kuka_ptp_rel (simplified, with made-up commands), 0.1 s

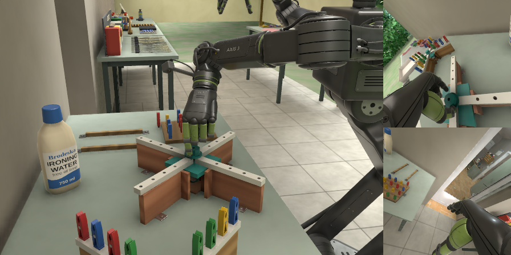R joints 102 81 -48 114 -87 107 -148, 353 -383 383, 0 0 -100, 100 0 0, 96, tips 15 -12 123, 21 106 124, 4 106 125, -13 107 122, -28 104 102. L joints 101 44 -110 97 67 -100 130, 516 315 113, 2 0 -100, -21 -98 0, 24, tips 14 -20 124, 15 -75 125, 6 -44 74, -10 -40 66, -22 -39 59. Torso joints 427. Base. Camera 506 1062 464, 1 -93 -38, -100 -1 0

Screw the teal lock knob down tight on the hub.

L: PTP_REL {A1 1.31, A2 -3.37, A3 -3.16, A4 -6.24, A5 7.56, A6 -1.19, A7 7.85}
L: GRIP(24.2)
